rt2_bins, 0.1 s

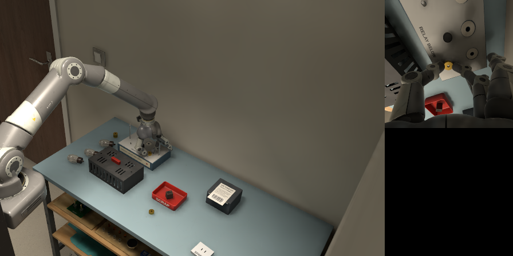R 687 -236 77, 6 -4 -100, 80 -59 7, 17, tips 0 -22 175, 30 96 176, 0 18 177, -30 96 176. Base. Camera -629 -861 1272, 77 25 -58, 37 -93 9

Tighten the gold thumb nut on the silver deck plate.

0 128 128 128 128 128 131 251 128 124 130 128 128 128 128 134 130 128 130 128 128 128 128
